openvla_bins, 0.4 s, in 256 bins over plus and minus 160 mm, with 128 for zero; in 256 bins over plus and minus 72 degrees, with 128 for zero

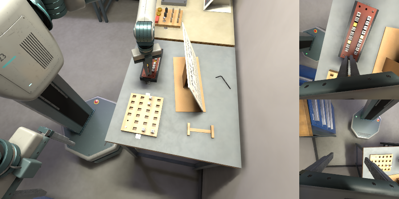R -268 190 443, 5 45 89, 37 -84 40, 128. L -7 -147 833, 5 45 89, 96 -27 8, 8. Base. Camera 1540, -5 -45 -89

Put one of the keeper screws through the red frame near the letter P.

128 128 128 128 128 128 255 128 129 127 128 128 128 0 128 128 128
